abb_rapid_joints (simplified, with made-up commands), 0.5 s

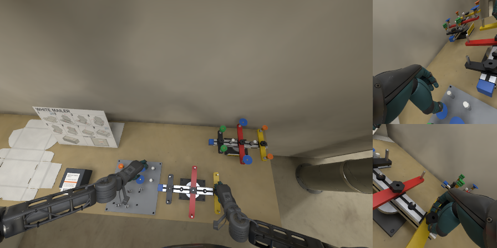R joints -24 54 -60 127 -39 -62 87, 167 -172 982, 0 0 -100, 100 5 0, 24, tips 14 26 124, 24 67 126, 5 64 125, -10 43 56. L joints 37 76 -99 126 -7 -30 68, 290 235 1019, 0 0 -100, -82 58 0, 37, tips 15 -21 124, 24 -73 126, 6 -73 125, -10 -40 66. Torso joints 656. Base. Camera 219 -3 1796, 40 -2 -92, -5 -100 0
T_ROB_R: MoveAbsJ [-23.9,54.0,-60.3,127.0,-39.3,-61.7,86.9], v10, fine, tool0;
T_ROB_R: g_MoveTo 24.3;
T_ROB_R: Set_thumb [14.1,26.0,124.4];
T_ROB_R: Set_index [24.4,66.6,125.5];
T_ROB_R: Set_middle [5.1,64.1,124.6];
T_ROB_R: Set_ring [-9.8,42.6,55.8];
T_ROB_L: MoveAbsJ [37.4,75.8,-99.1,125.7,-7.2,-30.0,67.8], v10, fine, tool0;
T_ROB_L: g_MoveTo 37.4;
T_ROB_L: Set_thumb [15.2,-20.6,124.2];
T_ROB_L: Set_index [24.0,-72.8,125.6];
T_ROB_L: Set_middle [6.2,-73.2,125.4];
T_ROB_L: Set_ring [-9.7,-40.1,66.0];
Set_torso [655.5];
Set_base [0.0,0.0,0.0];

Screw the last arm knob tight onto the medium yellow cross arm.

T_ROB_R: MoveAbsJ [-30.8,34.0,-52.0,122.8,-42.9,-88.0,106.3], v200, fine, tool0;
T_ROB_R: g_MoveTo 9.4;
T_ROB_R: Set_thumb [20.7,57.3,113.3];
T_ROB_R: Set_index [21.6,49.3,120.4];
T_ROB_R: Set_middle [5.2,52.2,119.5];
T_ROB_R: Set_ring [-9.8,42.6,55.7];
T_ROB_L: MoveAbsJ [37.5,75.8,-99.1,125.8,-7.1,-30.1,67.8], v10, fine, tool0;
T_ROB_L: g_MoveTo 37.3;
T_ROB_L: Set_thumb [15.4,-20.7,124.2];
T_ROB_L: Set_index [24.0,-73.3,124.8];
T_ROB_L: Set_middle [6.1,-73.2,125.4];
T_ROB_L: Set_ring [-9.7,-40.1,66.1];
Set_torso [654.7];
Set_base [0.0,0.1,0.0];
